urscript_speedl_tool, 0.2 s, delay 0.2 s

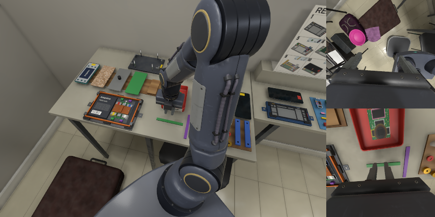R 29 617 405, 0 100 0, 97 0 -24, 20. L -507 310 -65, 0 100 0, 81 0 59, 110. Base. Head -36 56. Camera 674, 0 83 56, 100 0 0

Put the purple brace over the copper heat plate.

speedl(in_tool([0.015, 0.168, 0.062, 0.00, 0.00, 0.00]), a=5) # right
rq_move(208) # right
speedl(in_tool([-0.002, 0.001, -0.001, 0.00, 0.00, 0.00]), a=5) # left
rq_move(0) # left
set_base([0.000, 0.000, 0.00])
set_head([0.00, 0.00])
